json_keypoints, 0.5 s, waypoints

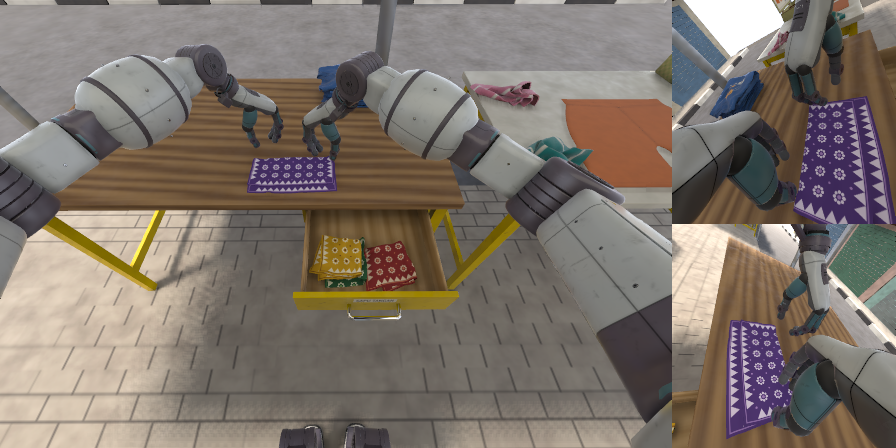R 809 35 885, -7 -9 -99, 57 82 -11, 38, tips 21 29 153, 30 87 155, 6 87 154. L 869 220 883, -6 8 -99, -62 78 10, 37, tips 21 -29 153, 30 -87 155, 6 -87 155. Base. Head 0 56. Camera 196 0 1410, 56 0 -83, 0 -100 0
{"right": {"points": [817.5, 45.5, 1004.0, 792.4, 11.7, 888.0, 825.1, 59.0, 881.5], "thumb": [21.0, 28.8, 152.8], "index": [30.2, 87.2, 154.6], "middle": [5.6, 86.8, 154.4]}, "left": {"points": [877.1, 210.6, 1002.8, 851.5, 242.6, 886.4, 887.0, 197.9, 880.5], "thumb": [21.0, -29.3, 153.4], "index": [30.0, -87.1, 154.7], "middle": [5.8, -87.0, 154.6]}, "base": [0.0, 0.0, 0.000], "head": [0.001, 0.976]}

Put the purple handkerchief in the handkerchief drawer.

{"right": {"points": [762.2, 97.1, 986.2, 760.4, 67.4, 866.3, 764.2, 125.6, 866.0], "thumb": [21.1, 28.4, 152.8], "index": [30.1, 87.3, 154.6], "middle": [5.6, 86.9, 154.4]}, "left": {"points": [855.5, 170.5, 985.3, 851.0, 199.3, 865.3, 857.6, 141.9, 865.2], "thumb": [21.2, -29.0, 153.4], "index": [30.0, -87.3, 154.7], "middle": [5.8, -87.1, 154.5]}, "base": [-0.1, 0.0, 0.000], "head": [0.001, 0.975]}
